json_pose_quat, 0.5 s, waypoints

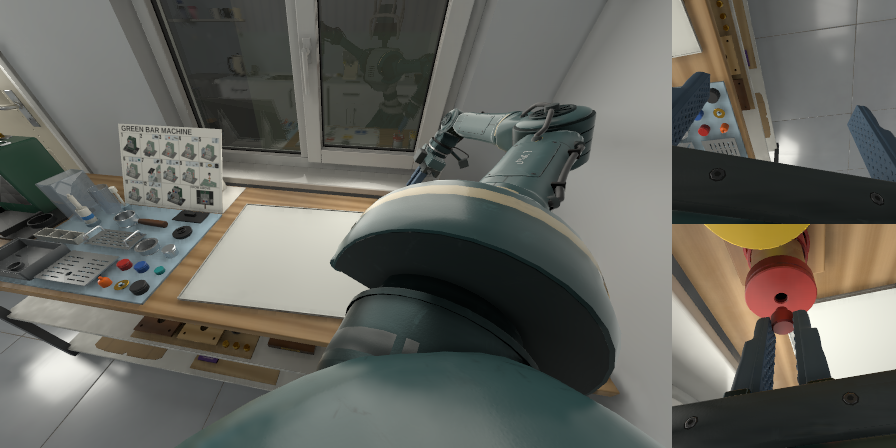R 179 -751 144, 34 15 -93, -41 91 -1, 16. L 480 31 352, 0 0 -100, 0 100 0, 110. Base. Head -60 40. Camera 72 -74 518, 38 -66 -64, -87 -50 0
{"right": {"position": [0.179, -0.751, 0.144], "rotation": [0.186, -0.206, 0.960, 0.037], "gripper": 0.016}, "left": {"position": [0.480, 0.031, 0.352], "rotation": [0.000, 0.000, 1.000, 0.000], "gripper": 0.110}, "base": [0.000, 0.000, 0.000], "head": [-1.046, 0.699]}

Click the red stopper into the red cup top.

{"right": {"position": [0.180, -0.750, 0.128], "rotation": [0.185, -0.207, 0.960, 0.037], "gripper": 0.008}}
